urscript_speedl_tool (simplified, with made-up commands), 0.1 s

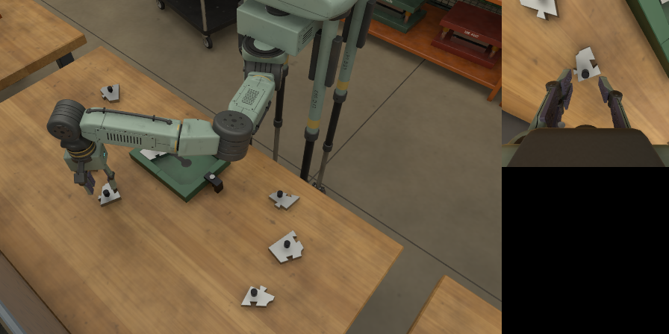R -399 887 604, 0 100 0, 100 0 8, 46. Base. Camera 963, 0 80 60, 100 0 0

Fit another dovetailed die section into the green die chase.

speedl(in_tool([0.004, 0.001, 0.036, 0.00, 0.00, 0.00]), a=5)
rq_move(157)
set_base([0.000, 0.000, 0.00])
